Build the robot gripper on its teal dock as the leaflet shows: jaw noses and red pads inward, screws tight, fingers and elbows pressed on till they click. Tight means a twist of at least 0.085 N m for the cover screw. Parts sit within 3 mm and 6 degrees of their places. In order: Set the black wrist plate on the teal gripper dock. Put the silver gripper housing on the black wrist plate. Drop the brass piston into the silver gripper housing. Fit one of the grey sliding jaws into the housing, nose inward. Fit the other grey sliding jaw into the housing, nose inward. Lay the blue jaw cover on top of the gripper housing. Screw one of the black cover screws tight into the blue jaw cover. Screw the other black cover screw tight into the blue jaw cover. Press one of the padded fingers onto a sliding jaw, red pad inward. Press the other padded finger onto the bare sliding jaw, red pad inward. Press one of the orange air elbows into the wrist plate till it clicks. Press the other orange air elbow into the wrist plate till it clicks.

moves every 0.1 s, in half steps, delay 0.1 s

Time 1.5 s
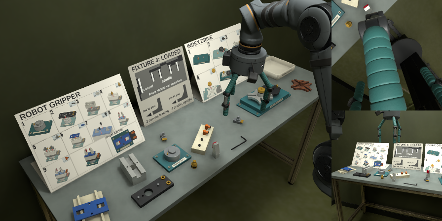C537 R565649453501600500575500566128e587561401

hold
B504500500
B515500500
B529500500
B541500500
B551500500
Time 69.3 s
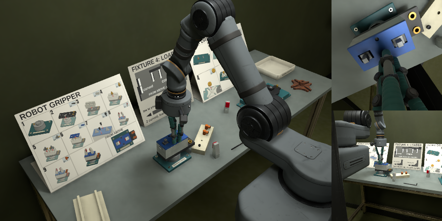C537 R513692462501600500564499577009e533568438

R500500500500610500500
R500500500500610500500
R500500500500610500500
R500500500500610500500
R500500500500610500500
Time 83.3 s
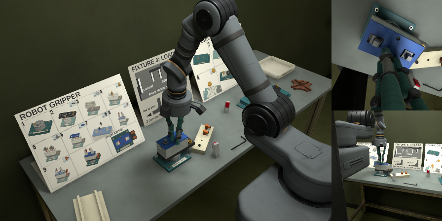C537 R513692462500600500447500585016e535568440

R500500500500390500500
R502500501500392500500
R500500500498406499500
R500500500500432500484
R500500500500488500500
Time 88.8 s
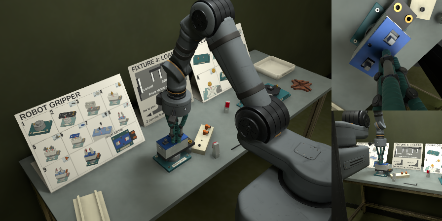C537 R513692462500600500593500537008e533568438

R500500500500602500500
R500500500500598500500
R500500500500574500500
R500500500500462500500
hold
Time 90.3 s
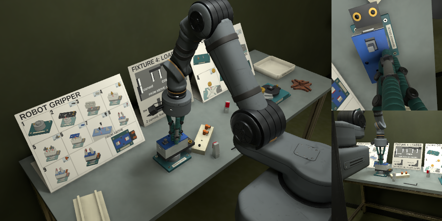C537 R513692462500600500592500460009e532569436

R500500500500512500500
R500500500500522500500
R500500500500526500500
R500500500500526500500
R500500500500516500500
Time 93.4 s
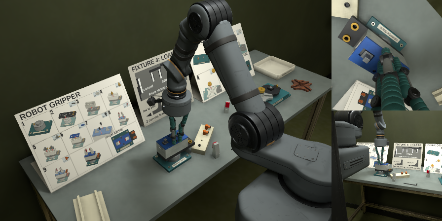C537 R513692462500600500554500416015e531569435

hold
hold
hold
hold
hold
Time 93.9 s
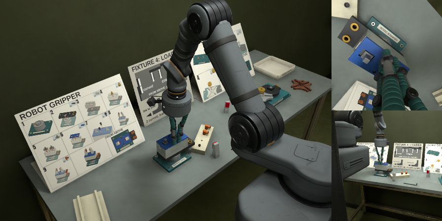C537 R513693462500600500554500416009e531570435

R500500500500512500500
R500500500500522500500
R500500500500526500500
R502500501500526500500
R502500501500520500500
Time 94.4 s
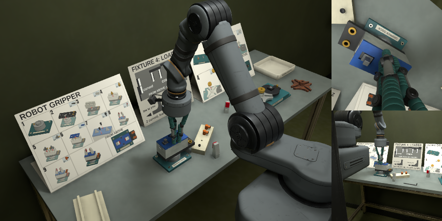C537 R513693462500600500538500407009e531570435

R500500500500512500500
R500500500500496500500
hold
hold
R500500500500500500500
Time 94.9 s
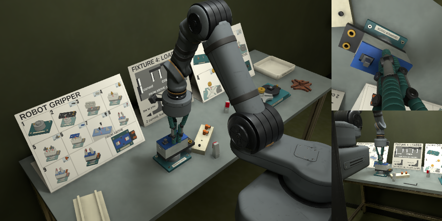C537 R513693462500600500536500407008e531570435

hold
R500500500500504500500
R500500500500512500500
R500500500500520500500
R500500500500518500500
R500500500500512500500
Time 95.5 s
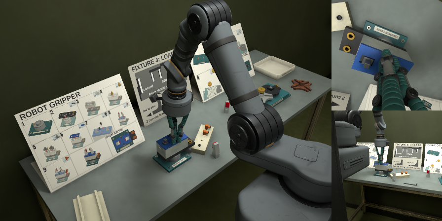C537 R513693462500600500527500404009e531570434

R500500500500498500500
hold
hold
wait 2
R500500500500500500510
R500500500500500500508
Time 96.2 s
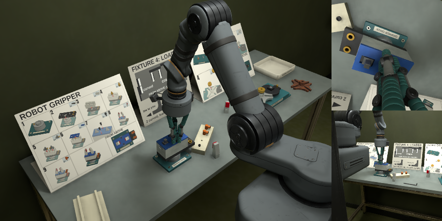C537 R513693462500600500527500404009e531570434

hold
hold
R501496503500498500500
R505472504500496500500
R512454508500486500506
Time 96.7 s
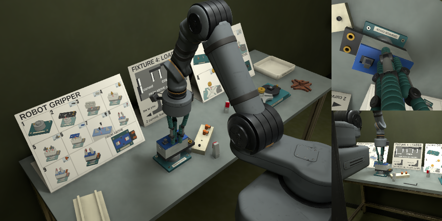C537 R513691462500600500528500404017e532568433

R527460515500452500500
R539476523500418500510
R538490525500404500500
R535498523500402500514
R531500520501402498500
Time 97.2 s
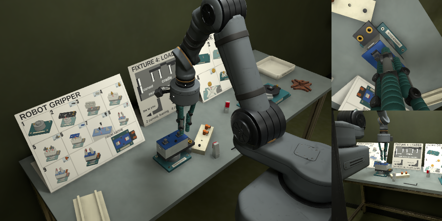C537 R521684467500600500579501439018e541564436

R530500518501402498513
R528500517500404500500
R530504518500404500504
R530508518500402500500
R528512517498402499505
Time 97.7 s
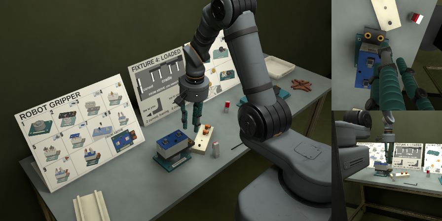C537 R529684472500600501596500528038e547564441

R526520517500402500500
R526530517500406500508
R522546515500418500500
R517558514500436500510
R510560507500464500500
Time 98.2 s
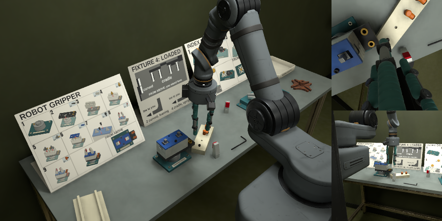C537 R536693477500600500542500591050e550570452

R504550501
R501528498
hold
hold
hold
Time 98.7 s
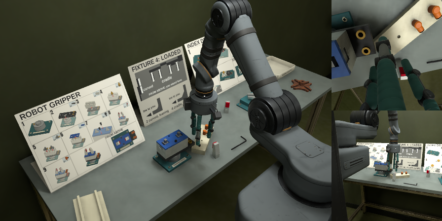C537 R537702477500600499532501595055e548574456

R499510502502500501489
R499520502502500501478
R500524500501502498500
R499524502501502498476
R497522501500500500500
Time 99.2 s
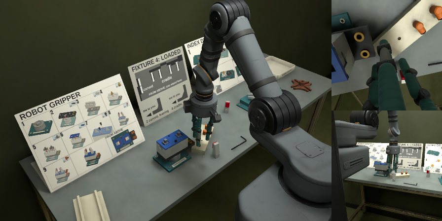C537 R537706477500600500533500594035e546578459

R500522500
R500524500
R500522500
R500514500
hold
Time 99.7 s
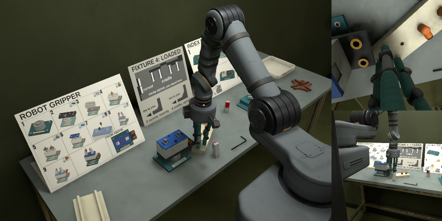C537 R537712478500600500533500594024e545582462

hold
R500500500500500500476
hold
hold
hold
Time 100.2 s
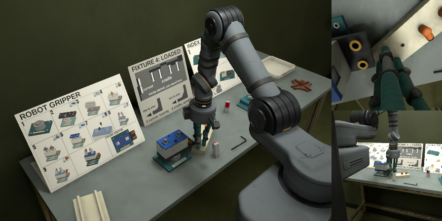C537 R537713478500600500533500594013e545583462

hold
hold
hold
hold
R500470500
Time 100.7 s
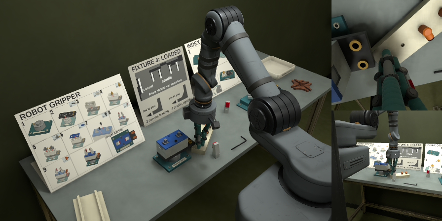C537 R537713478500600500533500594008e545583462

R498440499
R497416497
R489404494500494500500
R471410493498464499500
R452428487499430497500
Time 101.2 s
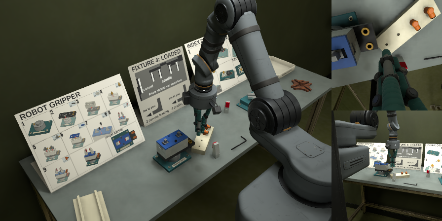C537 R534691477500600501522499598008e550567449

R442454486499412497500
R439474487498404499500
R439486487500400500500
R440492485500400500500
R434498483500404500500
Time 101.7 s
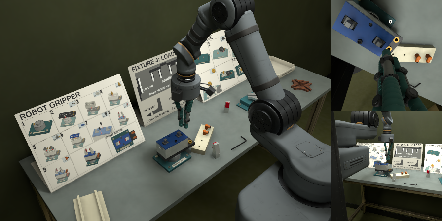C537 R518683473501600501436500577008e544566442

R430504484499408502500
R449524488499436502500
R473538494499466502500
R490526499499486502500
R498508499
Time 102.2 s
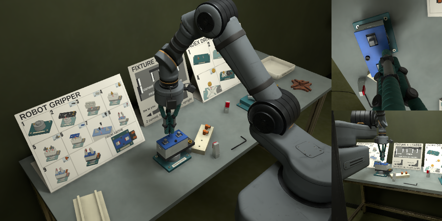C537 R506688470501600500407501536008e536571443

hold
hold
hold
R501504503
R502506501
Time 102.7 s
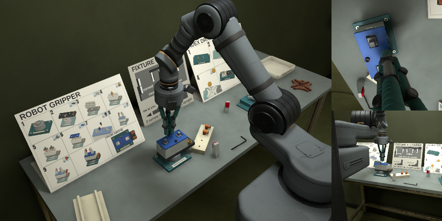C537 R506689470500600500407500536008e536572443

R500508500
R500506500
R500506500502500501500
R500506500
R500504500
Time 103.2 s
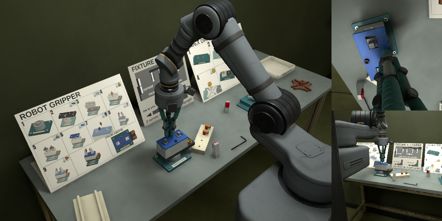C537 R506691470500600501407500536008e535572443

R500504500
R500506500
R500506500
R500504500
hold
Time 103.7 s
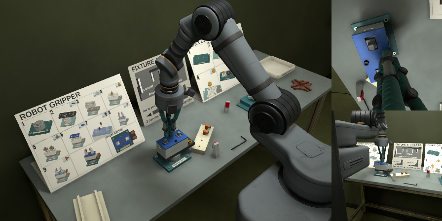C537 R506692470500600501407500536009e534573444

hold
R500502500500530500500
R500502500500564500500
R500502500498588499500
R500502500498606499500
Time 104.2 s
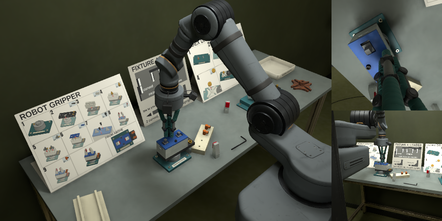C537 R506692470500600501430500571008e534573444

R500502500500614500500
R500502500499614502500
R500502500499614502500
R500502500500616500500
R500502500500614500500
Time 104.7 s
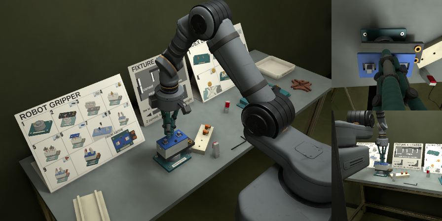C537 R506692470500600501532499595008e532573443

R500502500499614502500
R500502500499614502500
R500502500500616500500
R500502500500614500500
R500502500499614502500
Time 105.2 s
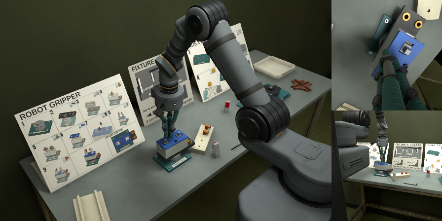C537 R506692470500600500599500515008e530573441

R500502500499614502500
R500502500500616500500
R500502500500616500500
R500502500500616500500
R500502500500614500500
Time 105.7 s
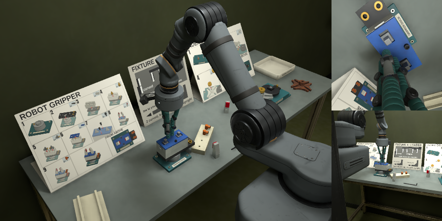C537 R506692470500600500557500418008e528573439

R500502500500614500500
R500502500500614500500
R500502500500606500500
R500502500500566500500
hold
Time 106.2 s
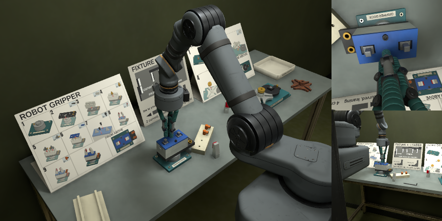C537 R506692470500600500470501405008e527574437

R500502500500502500500
hold
R500502500500492500510
R500502500500450500507
R500502500500408500500
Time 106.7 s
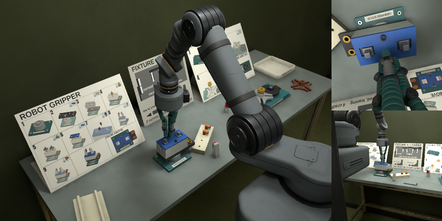C537 R506693470500600500473500404011e527574437

R501500503500390500500
R501500503500386500500
R500500500500386500500
R500500500500388500500
R501500498500388500500
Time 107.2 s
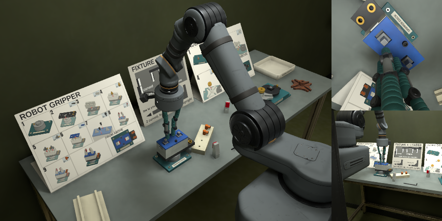C537 R506692470500600501578500437016e529573439

R500500500500388500500
R500500500500386500500
R500500500501388498500
R500500500501388498500
R500500500498386499500
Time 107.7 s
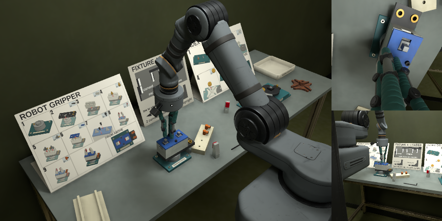C537 R506692470501600501592499539016e530573441

R500500500498388499500
R500500500500388500500
R500500500500388500500
R500498500500388500500
R500498500500388500500
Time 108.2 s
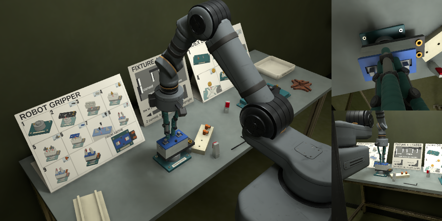C537 R506692470500600501509499600016e532573443

R500500500500386500500
R500500500501388498500
R500500500501388498500
R500500500498386499500
R500500500498390499500
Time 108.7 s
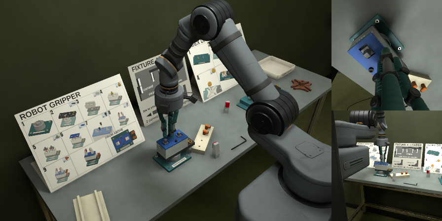C537 R506692470500600500416500554016e534573444

R500500500500406500500
R500500500500432500484
R500500500500490500500
R500500500500546500500
R500500500500584500500
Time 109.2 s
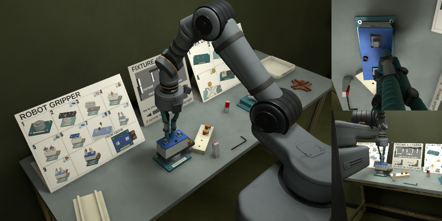C537 R506692470500600500403500524010e535574444

R500500500500606500500
R500500500500612500500
R500500500500612500500
R500500500499612502500
R500500500499614502500
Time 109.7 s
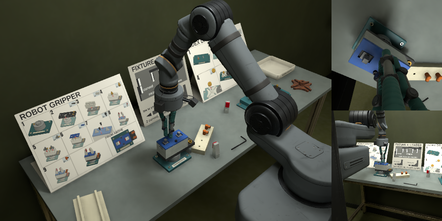C537 R506692470500600500472500596009e533573443

R500500500500614500500
R500500500500612500500
R500500500499612502500
R500500500499612502500
R500500500500612500500
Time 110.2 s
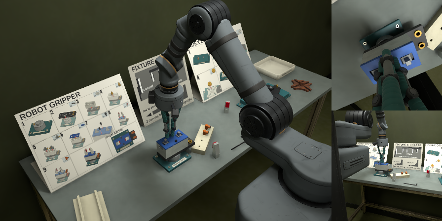C537 R506692470500600500572500569009e531573442

R500500500500612500500
R500500500502614501500
R500500500502614501500
R500500500499612502500
R500500500499612502500
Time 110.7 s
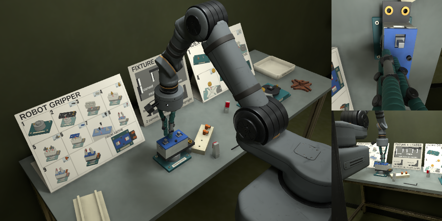C537 R506692470500600500595500468009e529573441

R500500500500612500500
R500500500500612500500
R500498500500612500500
R500498500500612500500
R500498500502612501500
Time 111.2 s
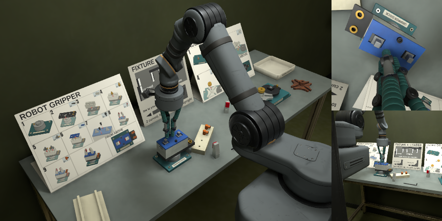C537 R506692470500600500516500401009e528574438

R500498500502604501500
R500498500500566500500
hold
hold
hold
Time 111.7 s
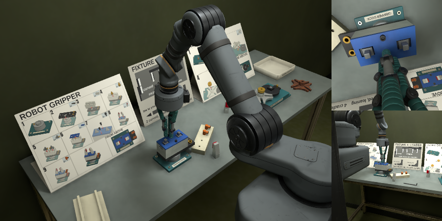C537 R506692470500600501467501406009e527574437

R500498500500500500500
R500498500500492500510
R500498500500452500507
R500498500500410500500
R500498500500392500500
R500498500500386500500
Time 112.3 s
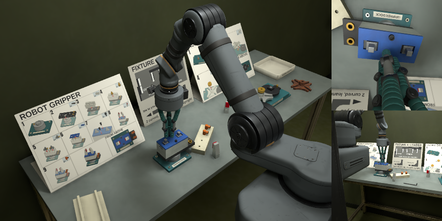C537 R506692470500600501512500401009e528574438

R500498500500386500500
R500500500501388498500
R501502498501388498500
R500500500500388500500
R500500500498388499500
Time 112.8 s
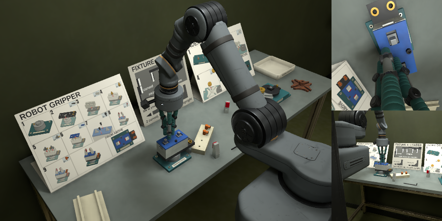C537 R506692470500600501594500465016e529573440

R502500501498388499500
R500500500500386500500
R500500500500388500500
R500500500500388500500
R500500500500388500500
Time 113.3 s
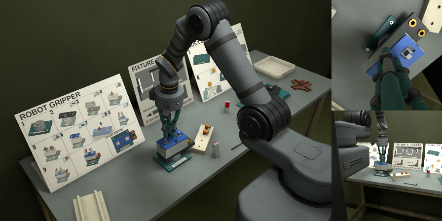C537 R506692470500600501567499574016e531572442

R500500500500388500500
R500500500501388498500
R500500500501388498500
R500500500498388499500
R500500500498386499500
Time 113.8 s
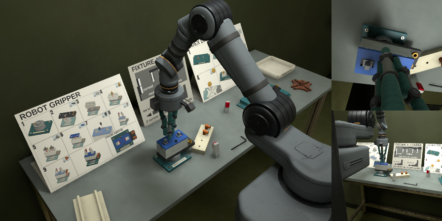C537 R506692470500600501466500594016e533573443

R500500500500388500500
R501500498500388500500
R501500498501390498500
R500500500500404500500
R499500502500432500484
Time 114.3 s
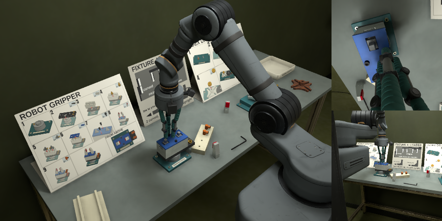C537 R506692470500600501404500527016e534573444

R500500500500488500500
R500500500500546500500
R500500500500586500500
R500500500500606500500
R500500500499612502500
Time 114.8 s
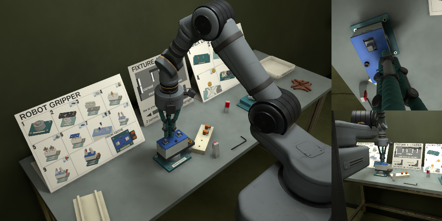C537 R506692470500600501414500551009e534573444

R500500500499612502500
R500500500500612500500
R500500500500612500500
R500500500499612502500
R500500500499612502500
